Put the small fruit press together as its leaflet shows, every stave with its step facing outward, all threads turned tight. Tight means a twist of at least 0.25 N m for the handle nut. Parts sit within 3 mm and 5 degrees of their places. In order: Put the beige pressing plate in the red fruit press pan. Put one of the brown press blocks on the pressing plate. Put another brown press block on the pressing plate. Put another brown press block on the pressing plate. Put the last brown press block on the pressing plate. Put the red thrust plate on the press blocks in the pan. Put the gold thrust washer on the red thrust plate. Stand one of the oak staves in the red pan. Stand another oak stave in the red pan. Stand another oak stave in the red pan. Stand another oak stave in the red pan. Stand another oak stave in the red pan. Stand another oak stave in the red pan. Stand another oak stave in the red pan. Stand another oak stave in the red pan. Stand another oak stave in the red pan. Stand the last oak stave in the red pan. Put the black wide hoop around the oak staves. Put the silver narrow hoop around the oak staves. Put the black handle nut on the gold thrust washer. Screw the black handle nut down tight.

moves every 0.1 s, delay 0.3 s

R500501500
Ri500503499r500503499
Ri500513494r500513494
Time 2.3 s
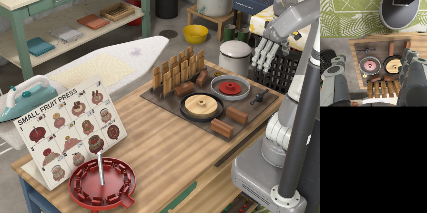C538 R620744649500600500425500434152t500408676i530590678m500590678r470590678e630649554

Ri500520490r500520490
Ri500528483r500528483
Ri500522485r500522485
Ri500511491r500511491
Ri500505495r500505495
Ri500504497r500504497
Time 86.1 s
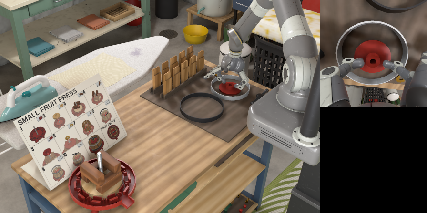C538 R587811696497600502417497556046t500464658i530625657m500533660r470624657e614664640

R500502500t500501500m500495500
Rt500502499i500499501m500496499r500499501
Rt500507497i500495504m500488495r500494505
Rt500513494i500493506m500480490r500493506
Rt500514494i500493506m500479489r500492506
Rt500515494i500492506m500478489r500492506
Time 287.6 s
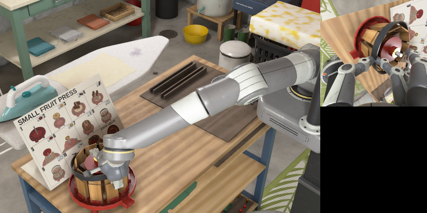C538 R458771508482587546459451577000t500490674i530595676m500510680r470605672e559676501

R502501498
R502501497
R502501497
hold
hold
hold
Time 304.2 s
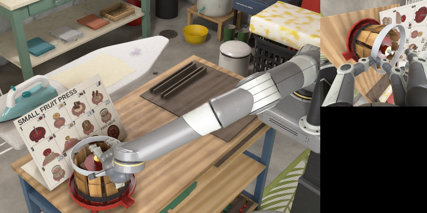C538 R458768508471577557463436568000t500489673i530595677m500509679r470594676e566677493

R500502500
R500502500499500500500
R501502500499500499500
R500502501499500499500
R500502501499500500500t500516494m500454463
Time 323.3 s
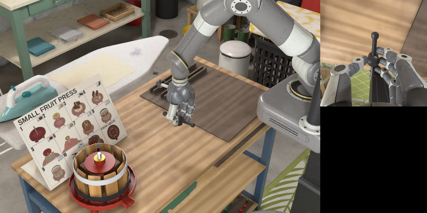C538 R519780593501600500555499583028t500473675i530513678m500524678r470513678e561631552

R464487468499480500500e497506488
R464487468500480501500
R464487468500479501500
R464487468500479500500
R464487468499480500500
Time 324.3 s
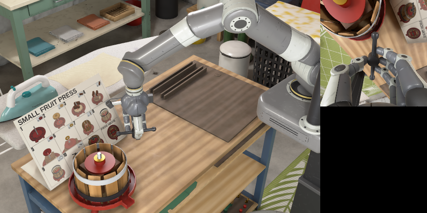C538 R478765558501600500479500598028t500473675i530513678m500524678r470513678e556640541

R469489473500483501500
R473490475500485501500
R476492478499487501500
R481494483499489500500
R485498488499491500500
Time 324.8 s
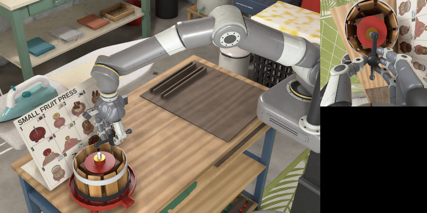C538 R456757540501600501442500582028t500473675i530513678m500524678r470512678e548652539

R490504491499494501500
R494509494500497501500
R497509497
R499506499
hold
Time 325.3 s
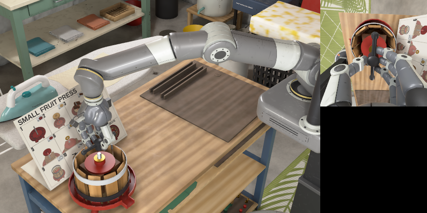C538 R446756531500600500427500569028t500473675i530513678m500524678r470512678e542665540

hold
R501500500
R501500500500499500500
hold
hold
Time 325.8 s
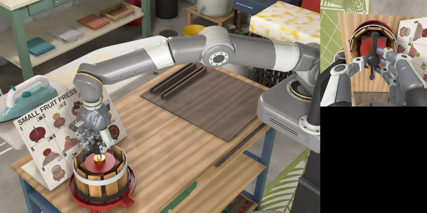C538 R445758530500600500427500568028t500473675i530513678m500524678r470512678e541667539

R500502501
R500504501501500501500
R501505500
R502504500
R501504501500501501500
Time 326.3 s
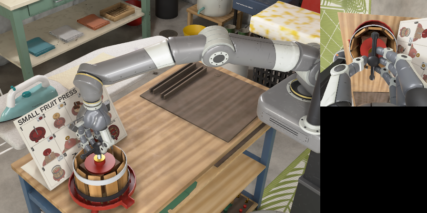C538 R445759530500600500426500567028t500473675i530513678m500524678r470512678e541667539

R500503501
hold
R500501499500503500500
R500500499500522500500
R500500499500542500500
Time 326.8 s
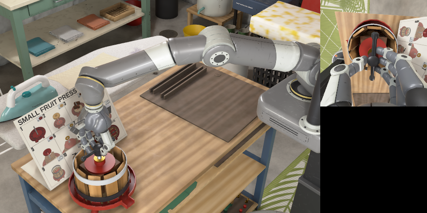C538 R445761530499600501427498568028t500473675i530513678m500524678r470512678e541667539

R500500499500550500500
R500500499500552500500
R500500499500553500500
R500500499501553500500
R500500499501552500500e501510490
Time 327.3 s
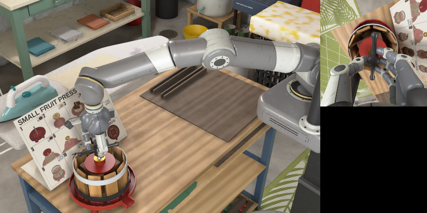C538 R446761530500600501470498596028t500473675i530513678m500524678r470513678e542668536

R500499500500552500500
R500499500500552500500
R500500500500552500500
R500499500500552500500
R500499500500548500500
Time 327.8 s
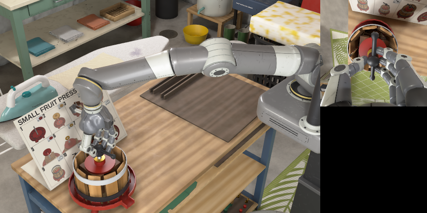C538 R446761530501600502557498582028t500473675i530513678m500524678r470513678e542673532

R500498500500529500500
R501496500500510500500
hold
hold
hold
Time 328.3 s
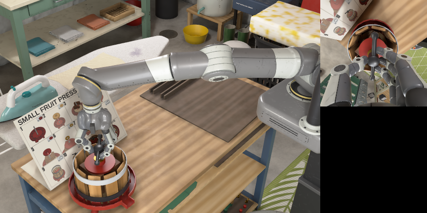C538 R446762530502600500600498501028t500473675i530513678m500524678r470513678e542676530

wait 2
Rt500514496i500491497m500490497r500491496
Rt500498504i500512504m500508503r500511503
Rt500468508i500535508m500529508r500538507
Rt500449504i500569501m500556502r500566502
Rt500443497i500552499r500561497
Rt500459493i500541493m500528496r500532496
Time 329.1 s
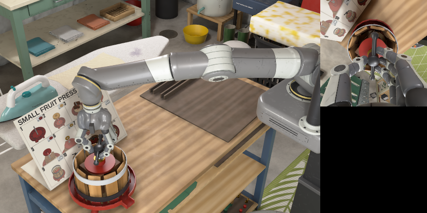C538 R446761530502600500600498500029t500472676i530513679m500524678r470513679e542675530

Rt500479494i500521494m500518495r500520495
Rt500490497m500513497r500511497
Rt500494497m500509497
R504503508500499501500t500505499i500494499m500493499r500494499
R513506521t500511499i500489499m500489499r500489499
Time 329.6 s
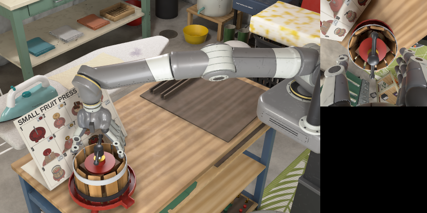C538 R446760530502600500600498500146t500412678i530585680m500581681r470582681e542675530

R524506529500498502500t500510499i500489499m500490499r500490499
R534503530500497501500t500509499i500491499m500497499r500492499
R542500526500497500500i500495500m500495500r500496500
R547500515501497500500t500497500i500499500m500498500r500499500e526463486
R548501501501496499500t500504502i500495501m500493501r500496501e528468483
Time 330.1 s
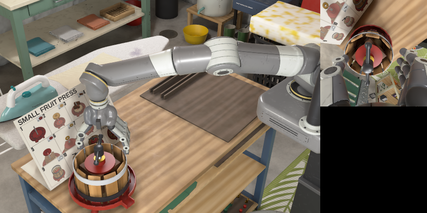C538 R451762537500600500600500502137t500418676i530579678m500578678r470578678e546666527

R543501482501496499500t500516504i500490502m500489502r500491502e527476482
R531501467501496499500t500526504i500487502m500486502r500487502e524485480
R513501457501496499500t500522502i500489501m500489501r500489501e514499480
R493502454500495499500t500492496i500507498m500508498r500506498e502512484
R472502460500495499500t500482495i500511498m500511498
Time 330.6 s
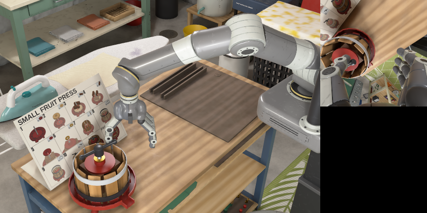C538 R475762541499600500600501508124t500424677i530570679m500571679r470572679e560647520

R457502474500496499500t500479494
R451502494500496500500t500485495
R452502512499496500500t500489497
R461501531499496501500
R474502546499496501500t500497499
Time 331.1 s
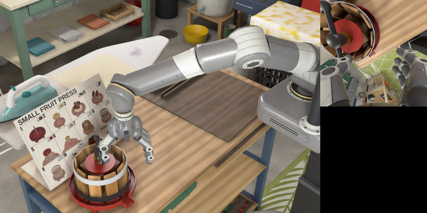C538 R468763520500600501599500517123t500426676i530572678m500572678r470572678e558655514

R494501553499496501500t500501500
R513500551499496501500t500503501
R533500538499496501500t500504501
R545500521500496501500t500505502
R548500500501496500500t500506502
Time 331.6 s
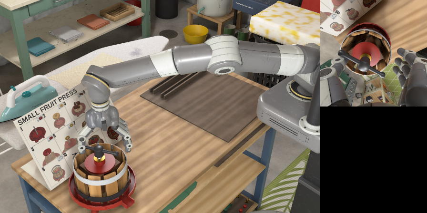C538 R451763538501600501597499525132t500417673i530573678m500573678r470573678e545666528

R544501481501496499500t500506502
R529502464501496499500t500505502
R512502455501496499500t500504501
R490502454501496499500t500503501
R472502461500496499500
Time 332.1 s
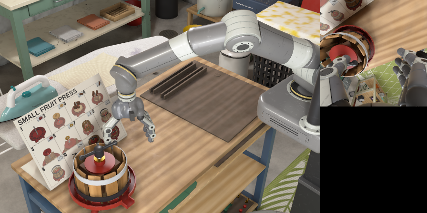C538 R473763545499600499595501533127t500422675i530573678m500573678r470573678e558646525

R459502477500496499500
R453502495500496500500t500499500
R455502516499496501500t500498500
R461502534499496501500
R476501547499496501500t500497499
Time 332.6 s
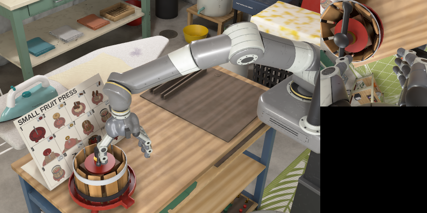C538 R468763525500600501592500539122t500427677i530573678m500573678r470573678e555655518

R494501553499496501500
R516500549499496501500t500498499
R534500538499496501500
R545500518500496500500e523461491
R548501498501497500500t500501500
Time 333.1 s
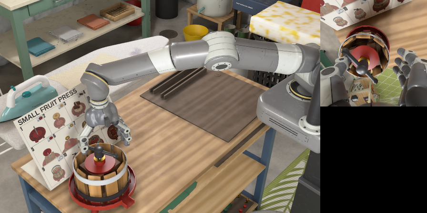C538 R450764543501600501588499547125t500424676i530573678m500573678r470573678e544666533

R540501478501497500500
R529501463501496499500t500502500
R508502455501495498500
R488502453501495499500
R468502463500496499500
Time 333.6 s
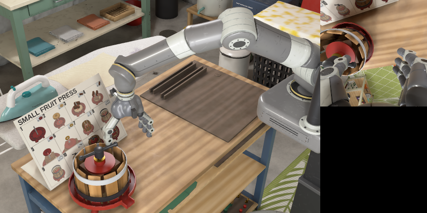C538 R471764548499600500585501553126t500423675i530573678m500573678r470573678e556646529

R455502478500496500500
R452502500499496500500
R454502517499496500500
R464502535499496501500
R478502548499496501500t500499500
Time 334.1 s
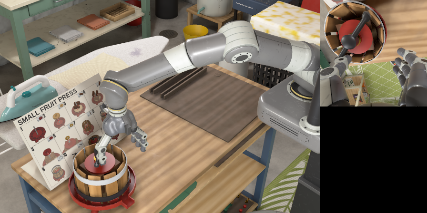C538 R462764528500600501580499560124t500425676i530573678m500573678r470573678e553656522

R498501552499496501500t500499501
R518501549499496501500t500499501
R534500534500496501500
R545500517500497500500
R546500495501497500500t500502500
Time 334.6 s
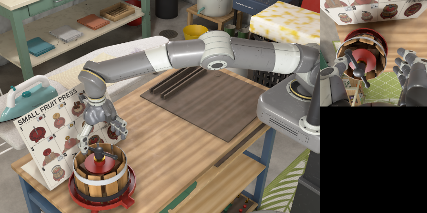C538 R448765547501600500575499567126t500424676i530573678m500573678r470573678e542668538

R541501476501496500500
R525501461501495499500t500502500
R506501452500495499500
R484502454500496499500
R467502463500496499500
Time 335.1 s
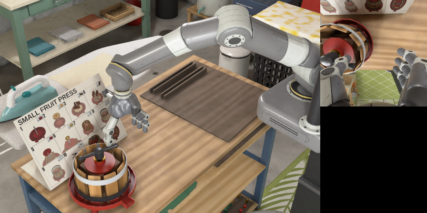C538 R467765553499600500570501571126t500424676i530573678m500573678r470573678e553647534

R458503481500496499500
R456502499500496500500
R458502514500497501500t500499499
R464501531499496501500t500498499
R472502538499497501500
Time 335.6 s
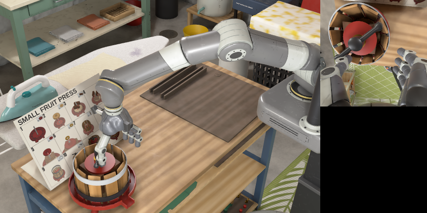C538 R462765531500600500564500577124t500426676i530573678m500573678r470573678e549658528

R485501526499499501500t500499500
hold
R501500499
Rt500501500
R501501508500499500500
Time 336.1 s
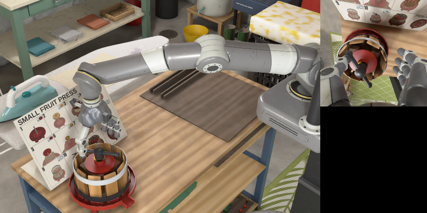C538 R443766544501600500559499581126t500424675i530573678m500573678r470573678e538675541

R507501527500498500500
R516501541500497500500
R529501537500496500500
R538500523500496500500t500502501e519458493
R544500501500496500500
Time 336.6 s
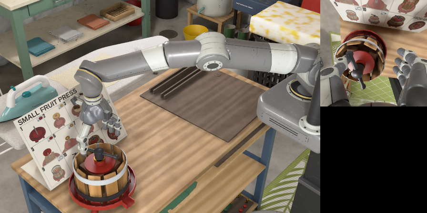C538 R444766549500600500557500582126t500423675i530573678m500573678r470573678e539671542

R543501484501496500500
R532502467501496499500
R517501456501496499500
R494502452501496499500
R476502457500496499500
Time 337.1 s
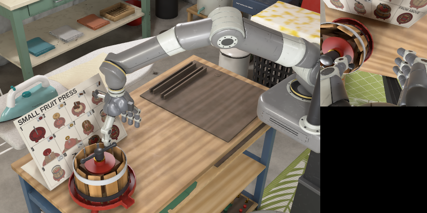C538 R464766556499600500551501586125t500425676i530573678m500573678r470573678e549650539

R465502473500496499500t500499500
R460502489500496500500
R461502498499497500500t500498499
R469502505499498501500
R479502508499498501500t500505499i500493500m500494500r500493500
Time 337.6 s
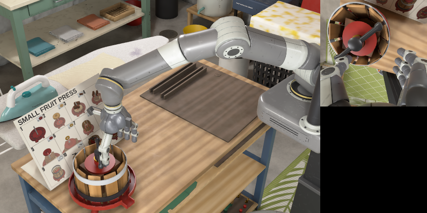C538 R459766535500600501544499590124t500426676i530573678m500573678r470573678e548657530

R490500504t500512500i500487500m500487500r500487500
R496500499t500509500i500487500m500487500r500487500
R498500497t500497500i500487500m500487500r500487500
R499500498t500499501i500500501m500500501r500500501
R499500498t500508502i500498501m500499501r500499501
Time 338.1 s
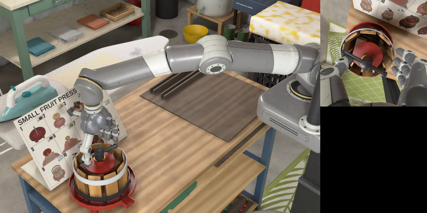C538 R445767536501600500540499592120t500427676i530570678m500570678r470570678e540673537

R499500497t500526500i500490500m500490500r500490500
R499501497t500531498i500485499m500485499r500484499
R499501498t500524498i500488499r500487499
R499500499t500521497i500487499m500487499r500487499
R499500500t500491499i500507500m500507500r500508500
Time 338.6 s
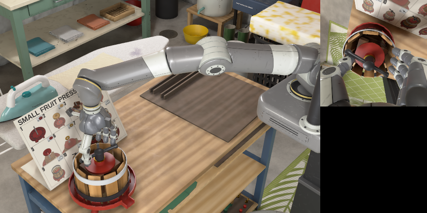C538 R444766535500600500540500591103t500433677i530559679m500559679r470559679e539674537

R498500500t500486500
R498500500t500483500
R499501498t500492500m500504500r500504500
R500501497t500499500
R500501498t500502500
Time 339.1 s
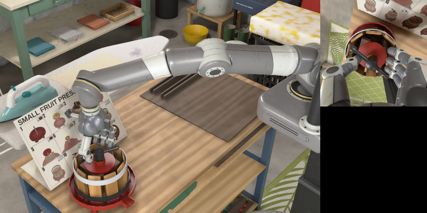C538 R443766533500600500540500592077t500450676i530549678m500550678r470549678e539676537

hold
hold
hold
R500500500500505500500
R501501501500510500500
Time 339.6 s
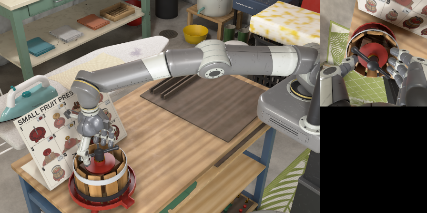C538 R442766532500600500541500591087t500443676i530553678m500553678r470553678e539677537

R501501502500512500500
R501501502500512500500
R501501501500512500500
R501501501500512500500t500501500
R501501501500512500500
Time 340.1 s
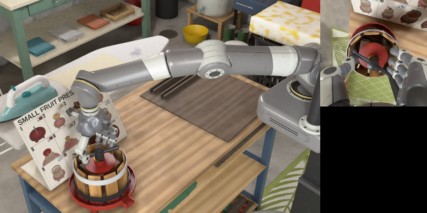C538 R442766532500600500554500584086t500443676i530553678m500553678r470553678e539677537

R502501502500512500500
R502500502500512500500
R501500501500512500500t500502500
R501501501500512500500
R502501501500512500500
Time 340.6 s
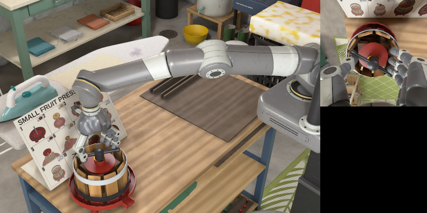C538 R443766533500600500569500572086t500443676i530553678m500553678r470554678e540676536

R502501501500513500500r500498500
R502501501500512500500
R501501501500508500500
hold
Rt500502500
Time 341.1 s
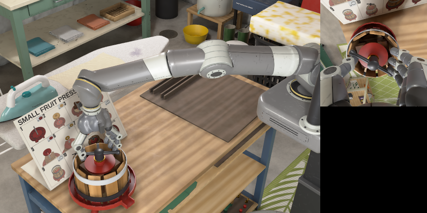C538 R444766533500600500583500556086t500444676i530553678m500553678r470554678e540675534

Rr500498500
Rt500503500r500497500
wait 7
Rt500503500r500497500
hold
hold
R500500500500499500500t500504500
R500499500500494500500r500496500
R499497499500489500500
R498495499500485500500
R499491499500488500500t500499500r500501500
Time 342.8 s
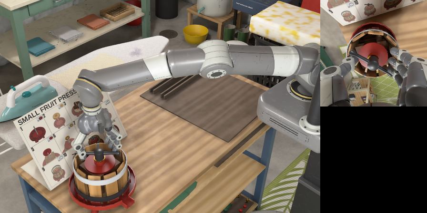C538 R444766533500600500585500552086t500444676i530553678m500553678r470554678e540675534

R500485499500494500500t500495500i500502500m500502500r500505500
R501474500t500487500i500511500m500511500r500514500
R504466500500499500500t500480500i500519500m500519500r500521500
R514467501t500480500i500519500m500519500r500520500
R526472502500499500500
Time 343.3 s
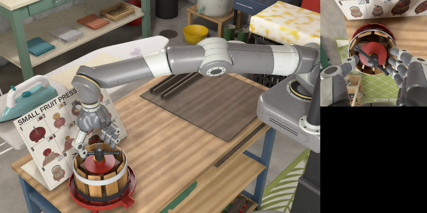C538 R443761533500600500572500569084t500446676i530554678m500554678r470552678e540673536

R536475503
R542477504501498499500
R543479505501498499500t500498500e534457489
R541481504500498499500
R535487503
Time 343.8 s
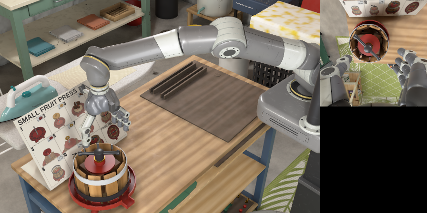C538 R451746533499600499571501571126t500425676i530574678m500574678r470575678e550653532

R526496503501499499500
R515505502
R506510500
R501509501
hold
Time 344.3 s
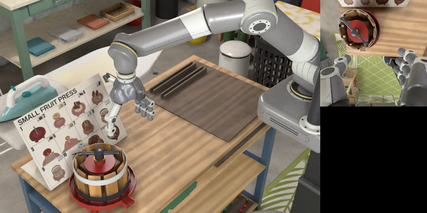C538 R473736535499600499568501573129t500422676i530575678m500575678r470576678e567633528

hold
hold
hold
R500501500
hold
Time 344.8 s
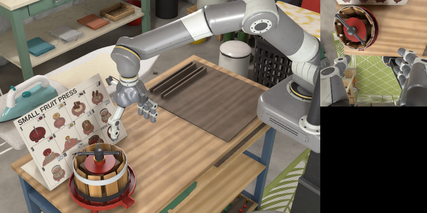C538 R475739535500600500568500573129t500422676i530575678m500575678r470576678e567634528

hold
hold
hold
hold
hold
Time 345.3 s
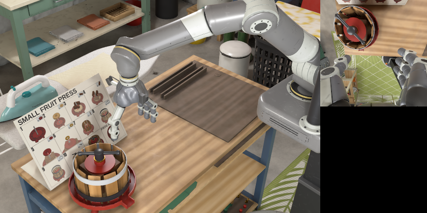C538 R475739535500600500568500573129t500422676i530575678m500575678r470576678e567634528

hold
hold
hold
hold
hold
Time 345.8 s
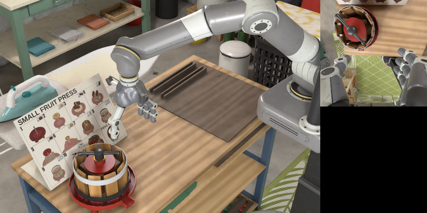C538 R475739535500600500568500573129t500422676i530575678m500575678r470576678e567634528

done
